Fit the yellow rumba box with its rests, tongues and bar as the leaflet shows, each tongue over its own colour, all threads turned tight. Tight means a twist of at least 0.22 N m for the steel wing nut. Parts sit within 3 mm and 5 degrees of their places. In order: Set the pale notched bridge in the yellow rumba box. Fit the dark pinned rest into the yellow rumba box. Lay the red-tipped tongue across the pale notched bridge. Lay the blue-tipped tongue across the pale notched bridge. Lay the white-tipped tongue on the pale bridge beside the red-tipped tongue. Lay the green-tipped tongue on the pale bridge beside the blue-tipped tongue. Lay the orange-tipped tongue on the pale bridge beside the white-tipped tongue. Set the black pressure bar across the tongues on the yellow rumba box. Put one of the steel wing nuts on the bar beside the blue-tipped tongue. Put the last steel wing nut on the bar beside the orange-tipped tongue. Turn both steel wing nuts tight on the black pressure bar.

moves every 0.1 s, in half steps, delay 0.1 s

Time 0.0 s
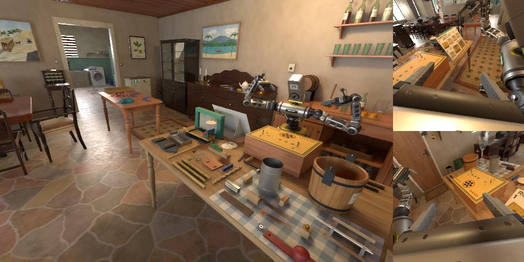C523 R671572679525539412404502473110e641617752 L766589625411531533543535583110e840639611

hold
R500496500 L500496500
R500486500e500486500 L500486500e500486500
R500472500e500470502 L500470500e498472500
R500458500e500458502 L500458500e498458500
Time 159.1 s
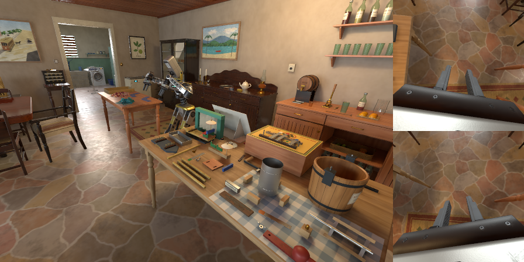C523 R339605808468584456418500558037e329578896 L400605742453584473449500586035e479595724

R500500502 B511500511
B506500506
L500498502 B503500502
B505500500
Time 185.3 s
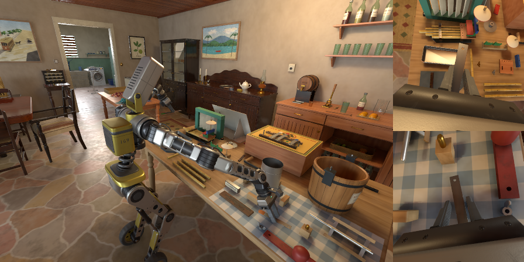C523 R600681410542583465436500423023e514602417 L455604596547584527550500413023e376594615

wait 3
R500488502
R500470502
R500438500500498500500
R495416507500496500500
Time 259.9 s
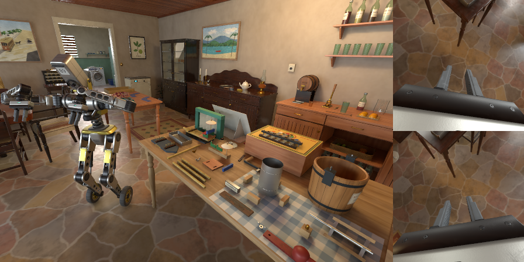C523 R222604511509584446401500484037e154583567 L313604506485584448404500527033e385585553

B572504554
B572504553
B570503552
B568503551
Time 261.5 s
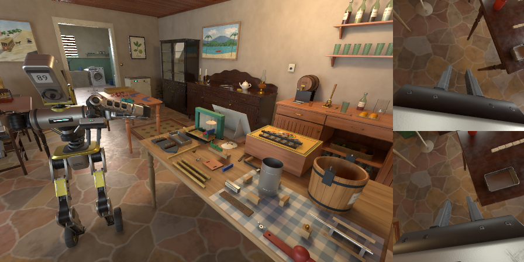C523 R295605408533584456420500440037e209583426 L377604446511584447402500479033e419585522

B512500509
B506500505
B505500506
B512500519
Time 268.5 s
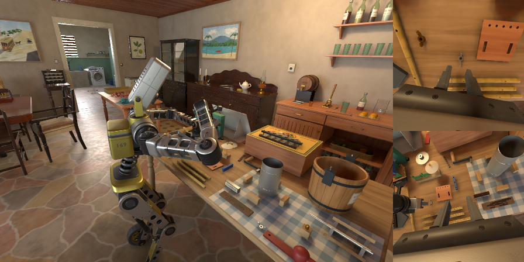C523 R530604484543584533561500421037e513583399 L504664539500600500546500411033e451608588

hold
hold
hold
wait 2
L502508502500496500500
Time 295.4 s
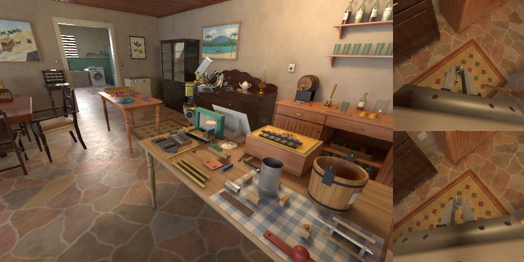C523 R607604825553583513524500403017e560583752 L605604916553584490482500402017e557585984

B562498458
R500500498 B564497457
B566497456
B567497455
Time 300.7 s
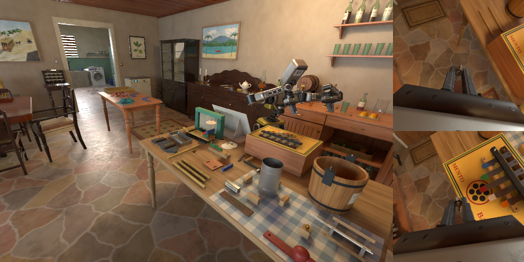C523 R697604595525584451411500455017e615583626 L785604618503584446400500495017e839585684

B507500470
R498500498 L498500498 B509500460
B512499450
R498500500 B514499442
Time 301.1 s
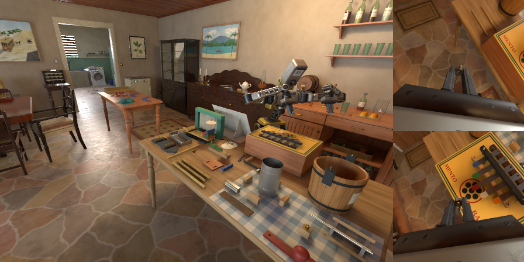C523 R686604594520583449407500464017e607583635 L776604608497584446400500505017e836585665

B515499435
L500500498 B516499430
B517499426
B518499423
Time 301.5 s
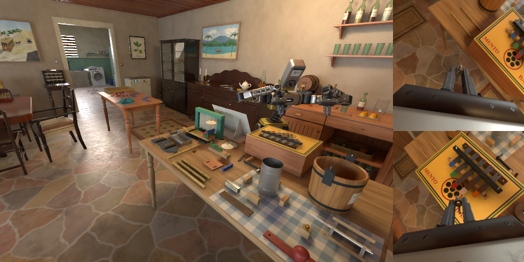C523 R664604595509583446401500483017e595583652 L755604591486584448403500525017e825585634

B518499421
B518498421
B518498423
R498500500 B517499426
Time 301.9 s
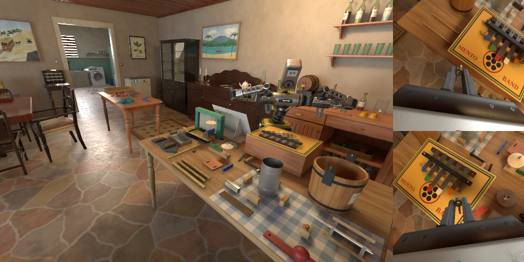C523 R640604602496583445400500507017e585583674 L727604576474584452412500547017e805585601

B516499431
B514499437
B512499444
B511500452
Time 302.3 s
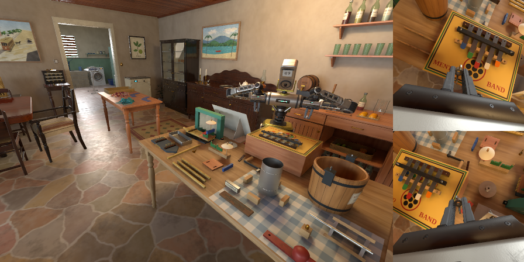C523 R620604613485584447404500527017e582583693 L701604570465584459423500564017e783585579

R502500500 B509500462
L502500500 B507500472
R502500500 B504500483
R502498500 L504500501 B501500493
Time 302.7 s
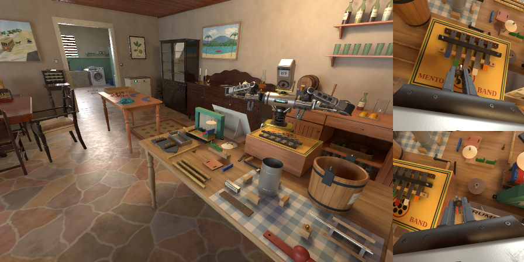C523 R612604619479584449407500538017e582583702 L687604568461584462431500572017e772585570

hold
R502500500
L498500500
hold
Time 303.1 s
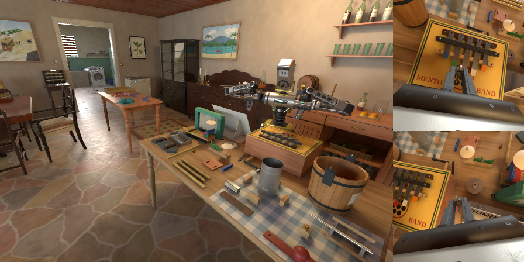C523 R612604620479584449408500538017e582583702 L687604568461584463431500572017e773585570

hold
hold
R505504493502496500500 L499502494502496498500
R509508484506490497500 L498508486503490495500
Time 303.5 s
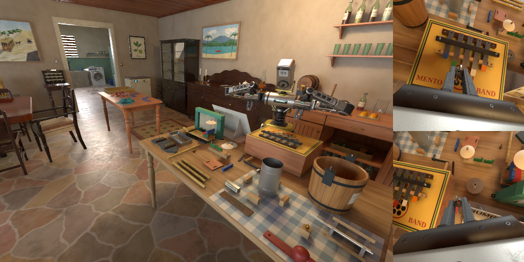C523 R612604619480584449407500537017e582583701 L686605568462584463430500572017e772585570

R517514472509480496500 L497514472507482493500
R523518461513474496500 L495518462511476492500
R526520455518470497500 L495522458515472491500
R528522454518468497500 L494524456514470489500
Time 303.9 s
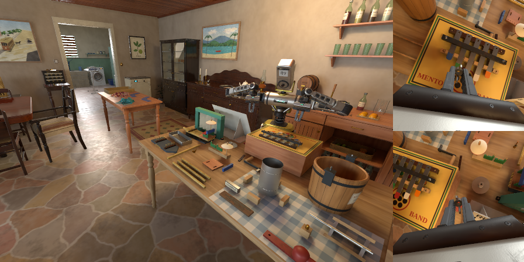C523 R617608612491589456402500520017e583584692 L685608561473589464419499559017e766585568

R528524454518466497500 L494524454514470489500
R526522455518466499500 L492522455515468491500
R526522455516468501500 L494522454517468493500
R528522454516468501500 L492522457517470493500
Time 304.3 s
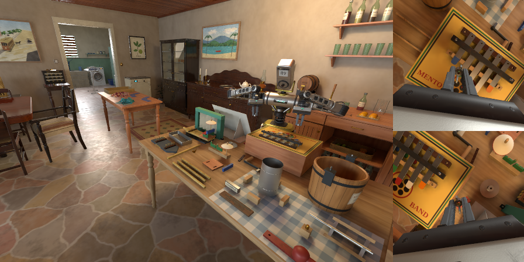C523 R623613602502595468400500495017e586584678 L684613551488595471408500538017e759586567

R526522455519466503500 L492522457515470495500
R524522455517466503500 L490522457515470495500
R524522455517468505500 L492522457518468497500
R524520455518468507500 L490520457518468497500
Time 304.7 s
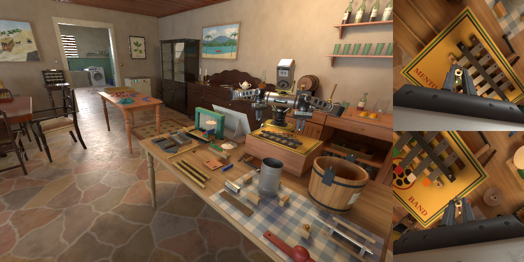C523 R628618592506598482405500470017e593585663 L682618541497598482401500516017e751587566

R524520455516468507500 L490520457518470499500
R522522455516468507500 L488522457516470501500
R521528458514468510500 L489530459516470501500
R519532460512470510500 L489536463514474501500
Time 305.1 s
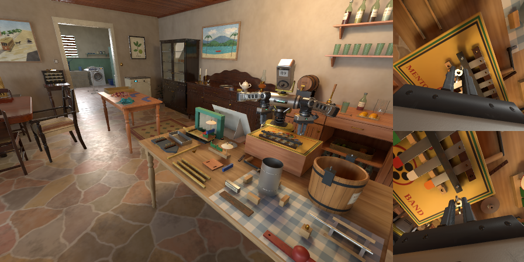C523 R633624582503600496415500447017e605584649 L679624532500600496400500492017e741588566

R513534473507482507500 L494536477508484501500
R506532489503484504500 L498530490502486502500
R500520498500452500500 L500516498500452500500
R500508500500412500500 L500504500500414500500
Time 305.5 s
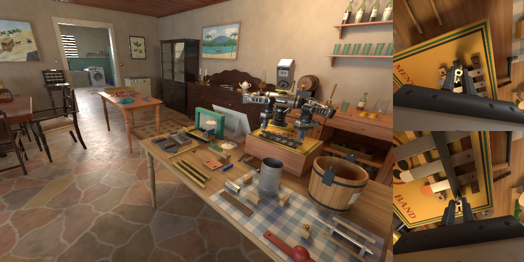C523 R635630578500600500430500429017e609586645 L679630529500600500404500471017e739591566

R500500500500394500500 L500500500500398500500
R500498500500392500500 L500500500500394500500
R500498500500390500500 L500500500500392500500
R500500500500390500500 L498500500500392500500
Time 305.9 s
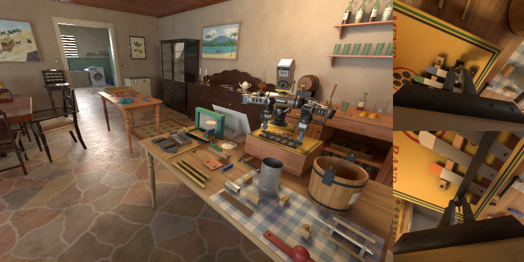C523 R635630578500600500502500400017e609586645 L679630529500600500453500412017e738591566

R500500500500390500500 L500500500500394500500
R498500500500390500500 L500498500500400500500
R498500500500390500500 L500498500500438500500
R500500500500390500500 L500500500500478500500
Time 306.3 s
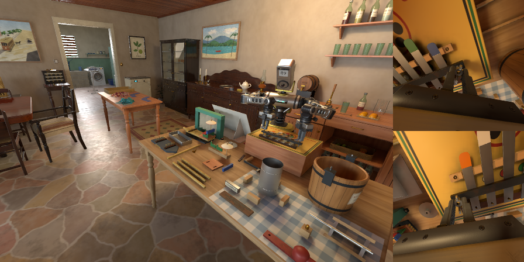C523 R635630578500600499575500434017e609587645 L678630529500600500517500402017e738591566

R500500500500390500500
R500500500500398502500
R500500500500436502500
R502498500500476500500
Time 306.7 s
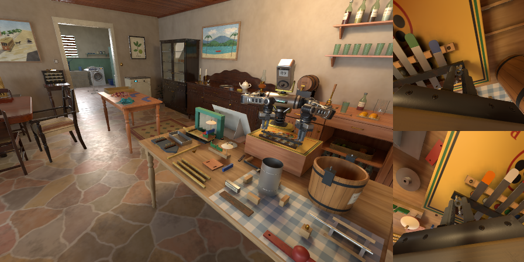C523 R635630578500600500600500496017e609587645 L679630529500600500519500402017e738592566

hold
hold
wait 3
R500504500 L498504502
R500508498 L499508504
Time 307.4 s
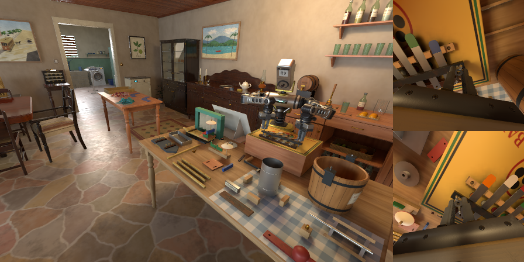C523 R635630578500600500600500498017e609587645 L679630529500600500519500402017e738592566

R500512498 L498510502
R500512500 L500510500
R500510502 L500510500
R500508500 L500508500
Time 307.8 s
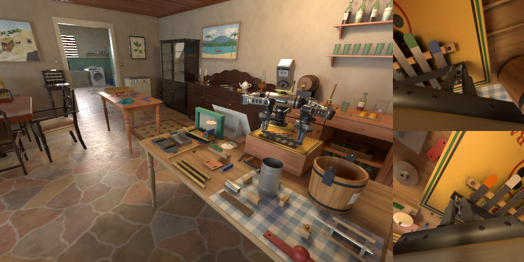C523 R635632578500600500600500498017e609588645 L678632529500600500519500402017e739593566

R500506500
hold
hold
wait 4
R500504500500544500500 L500502502500544500500
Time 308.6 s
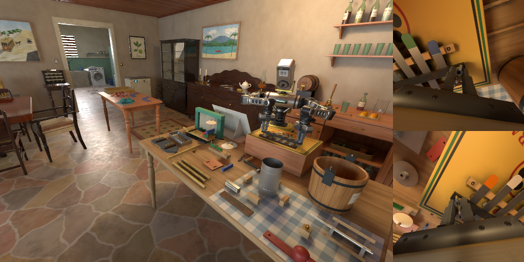C523 R635633578500600500600500498017e609588645 L678633529500600500519500402017e739593566

R500504500500588500500 L500502502500590500500
R500504500500606500500 L500502502500610500500
R500504500500608500500 L500502500500612500500
R500504500500608500500 L500502500500612500500
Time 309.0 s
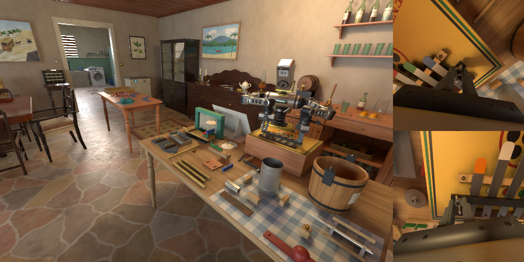C523 R635633578500600500574500433017e609588645 L678633529500600500448500414017e739593566

R502504500500608500500 L500502500500610500500
R502504500500608500500 L500502500500610500500
R502504500500608500500 L500502498500610500500
R502504500500608498500 L498502498500610500500
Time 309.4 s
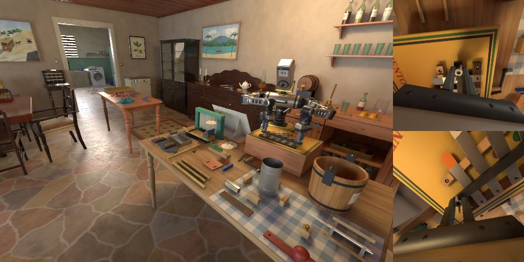C523 R635633578499600500504500400017e609588645 L679633529500600500402500480017e739592566

R502504500500608498500 L498502498500610500500
R502504498500608500500 L498502498500610500500
R502504498500608500500 L498502498500610500500
R502504498500608500500 L498502498500610500500
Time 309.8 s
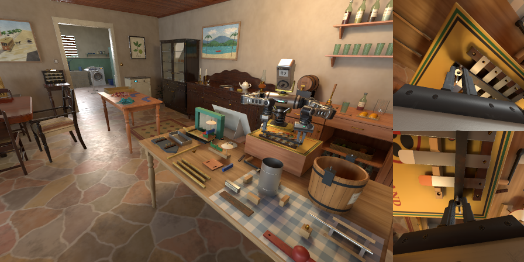C523 R635633578500600500431500428017e609588645 L679633529500600500419500558017e739592566

R502504498500608500500 L498502498500610500500
R502504498498608500500 L496502499500610500500
R502504498498608500500 L496502499500610500500
R500504498500608500500 L496502499500612502500
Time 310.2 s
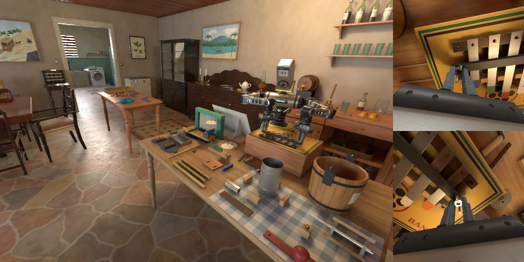C523 R635633578500600500400500499017e609588645 L679633529501600500487500599017e739591566

R500504498500608500500 L496502501500612502500
R500504498500608500500 L496500501500610500500
R500504498498608500500 L496500501500610500500
R500504498498608500500 L496500501500610500500
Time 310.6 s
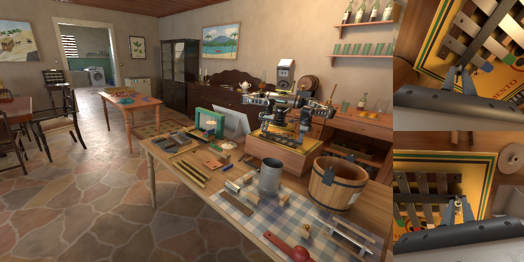C523 R635633578500600500430500571017e609587645 L679633529500600500564500577017e739591566

R500502498500608500500 L496500501500610500500
R498502498500608500500 L496500501500612500500
R498502498500608500500 L498500502502612500500
R498502498500608500500 L498500502502610500500
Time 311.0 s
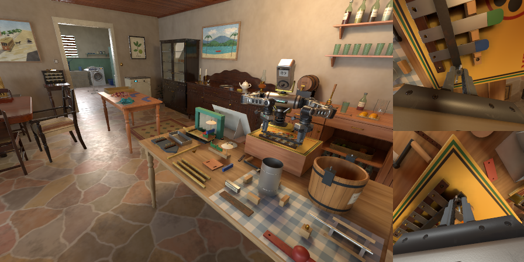C523 R635633578500600500502500600017e609587645 L679633529500600499600500504017e740590566

R498502498500608500500 L498500502500610500500
R498502500500608500500 L498500502500610500500
R498502500500600500500 L500500502502602500500
R498502500500562500500 L500500502502564498500
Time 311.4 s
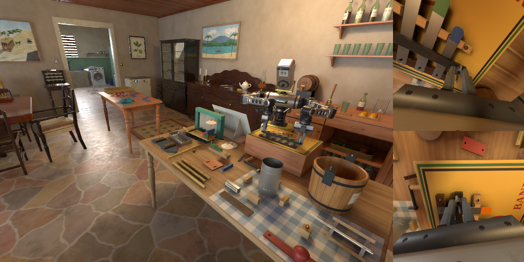C523 R635633578500600500572500569017e609587645 L679633529499600500573500432017e740590566

L500500502500524498500
R498502500500504500500
hold
hold
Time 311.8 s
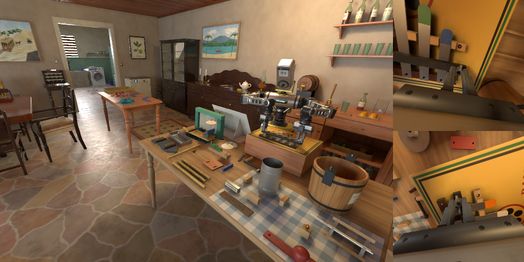C523 R635633578500600500579500562017e609587645 L679633529500600500565500424017e740590566

R498502500500498500536 L500500500500500500536
hold
R500502500500500500500
hold
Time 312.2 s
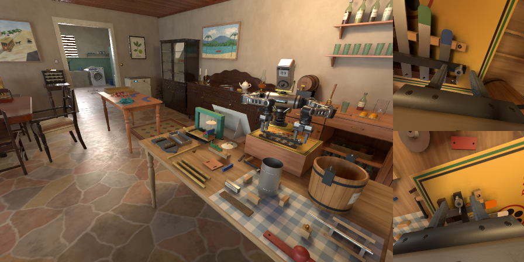C523 R635633578500600500579500562053e609587645 L678633529500600500565500424053e740590566

R502500500500492500500 L500500500500492500500
R500500500500454500500 L500500500500452500500
R500500500500412500500 L500500500500412500500
R500500500500392500500 L500500500500394500500
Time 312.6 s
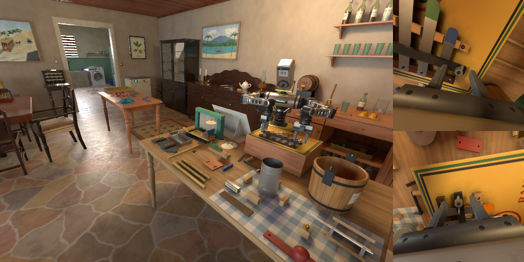C523 R635633578500600500554500584053e609587645 L679633529500600500587500450053e740590566

R500500500500388500500 L500500500500390500500
R500500500500390500500 L500500500500388500500
R500500500500390500500 L500500500500388500500
R500500500500388500500 L500500500500388502500
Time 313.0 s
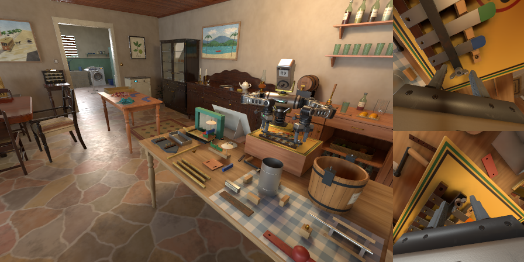C523 R635633578500600500474500597053e609587645 L678633529500600500595500530053e739591566

R500500500500388500500 L500500500500390502500
R500498500500390500500 L502500500500390500500
R500498500500390500500 L500500500500388500500
R500500500500388498500 L500500500500388500500
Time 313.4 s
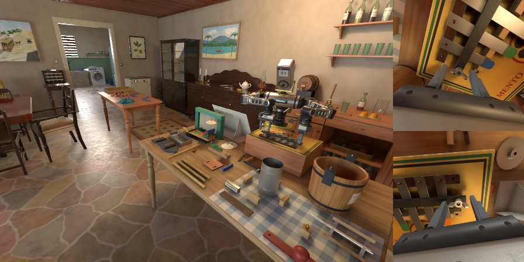C523 R635633578500600500411500546053e609587645 L679633529500600500542500591053e739591566

R500500500500388498500 L500500500500390500500
R500500500500390500500 L500500500500390500500
R500500500500390500500 L500498500500388500500
R500500500500388500500 L500500500500388500500
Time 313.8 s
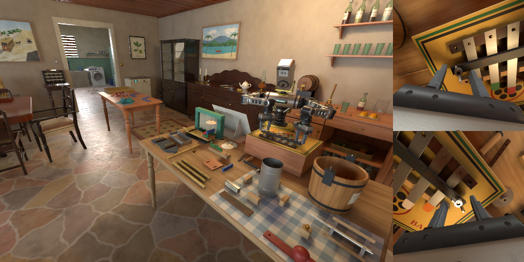C523 R635633578500600500406500465053e609588645 L679633529500600500461500592053e739591566

R500500500500388500500 L500500500500390500500
R500500500500390500500 L500500500500390500500
R500500500500390500500 L500500500500390500500
R500500500500388500500 L500500500500388500500e500494500
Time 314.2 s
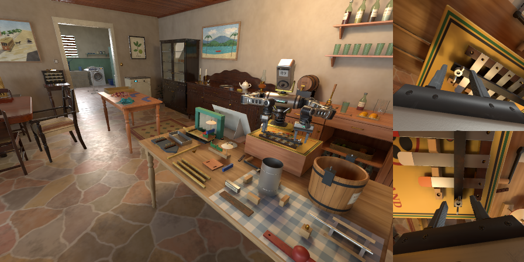C523 R635633578500600500463500407053e609588645 L679633529500600500406500534053e739592566

R500500500500388500500 L500500500500388500500
R500500500500390500500 L500498500500390500500
R500500500500390500500 L500500500500390500500
R500500500500388500500 L500500500500388500500
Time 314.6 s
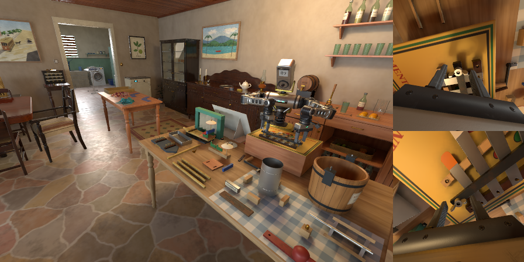C523 R635633578500600500544500410053e609588645 L679633529500600500412500453053e739591566

R500500500500388500500 L500500500500388500500
R500500500500390500500 L500500500500390500500
R500500500502390500500 L500500500500390500500
R500500500502388500500 L500500500500390500500
